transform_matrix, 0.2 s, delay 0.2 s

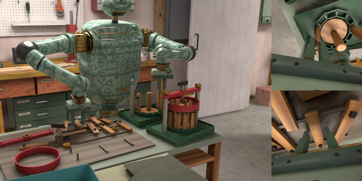R 282 -379 34, -21 3 -98, -17 -99 0, 39. L 424 53 153, -3 4 -100, -59 -81 -1, 11. Base. Camera 1511 -1031 570, -74 62 -26, 64 77 1
right matrix: 0.963 -0.172 -0.208 0.282 -0.169 -0.985 0.032 -0.379 -0.210 0.004 -0.978 0.034; gripper: 0.039
left matrix: 0.810 -0.586 -0.034 0.424 -0.585 -0.810 0.038 0.053 -0.050 -0.011 -0.999 0.153; gripper: 0.011
base: 0.000 0.000 0.000

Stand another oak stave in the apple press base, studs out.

right matrix: 0.962 -0.172 -0.210 0.282 -0.169 -0.985 0.032 -0.379 -0.212 0.005 -0.977 0.033; gripper: 0.000
left matrix: 0.810 -0.586 -0.032 0.425 -0.585 -0.810 0.038 0.052 -0.048 -0.012 -0.999 0.145; gripper: 0.000
